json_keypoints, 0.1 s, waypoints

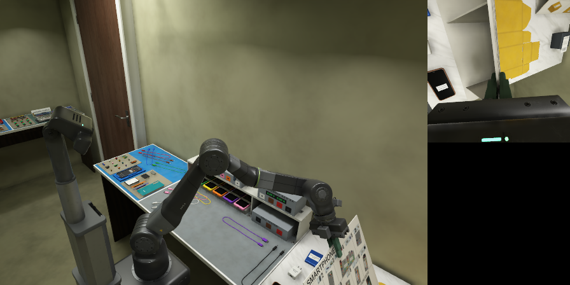R 436 -585 293, -1 -48 -88, -2 -88 48, 3. Base. Camera -330 -733 1013, 65 63 -43, 70 -72 1
{"arm": {"points": [437.2, -527.7, 398.1, 436.7, -575.5, 287.5, 436.3, -595.5, 298.5]}, "base": [0.0, 0.0, 0.000]}

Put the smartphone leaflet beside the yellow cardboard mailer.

{"arm": {"points": [436.1, -536.6, 356.0, 436.4, -584.0, 245.1, 436.4, -604.5, 256.4]}, "base": [0.0, -0.5, 0.000]}
